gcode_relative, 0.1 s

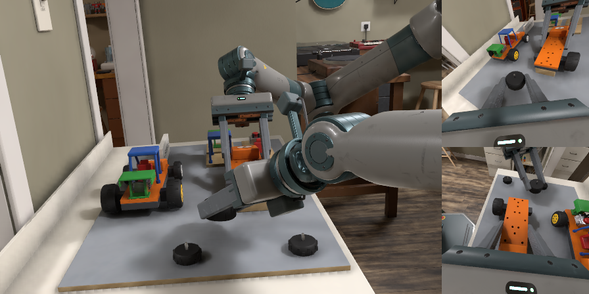R 615 -177 53, 13 69 -71, 98 -19 0, 66. L 703 -6 61, 40 -75 -53, -91 -39 -14, 52. Camera 813 598 343, -18 -94 -29, -98 21 -7

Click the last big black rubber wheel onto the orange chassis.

T1 G91 G1 X0.2 Y-0.4 Z-0.2 A0.0 B0.0 C0.0 S55.5
T2 G91 G1 X0.1 Y-6.9 Z3.7 A4.6 B-2.9 C-5.3 S42.2
